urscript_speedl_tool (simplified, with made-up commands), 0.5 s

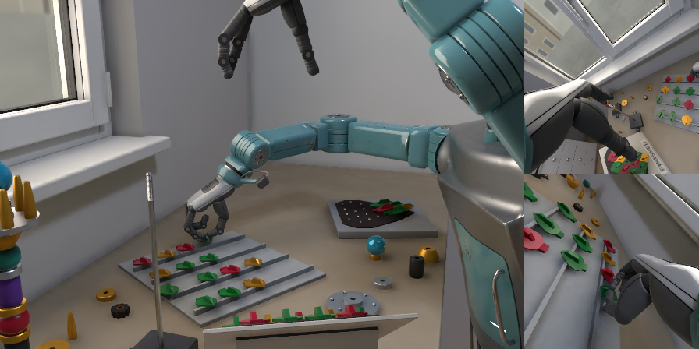R -132 440 1100, -5 100 -1, -94 -5 -33, 0, tips 18 36 106, 19 52 108, 6 44 71. L 11 49 761, 0 100 0, 100 0 6, 96, tips 15 12 123, 21 -106 124, 4 -106 125. Base. Camera 464, 0 26 97, 100 1 0

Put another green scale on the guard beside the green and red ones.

right: speedl(in_tool([0.005, -0.117, -0.104, 0.02, 0.05, -0.32]), a=5)
right: rq_move(254)
right: set_thumb([0.000, 0.000, 0.000])
right: set_index([0.001, -0.002, 0.000])
right: set_middle([0.000, 0.000, -0.008])
left: speedl(in_tool([0.000, 0.000, 0.000, 0.00, 0.00, 0.00]), a=5)
left: rq_move(0)
left: set_thumb([0.000, 0.000, 0.000])
left: set_index([0.000, 0.000, 0.000])
left: set_middle([0.000, 0.000, 0.000])
set_base([0.000, 0.000, 0.000])
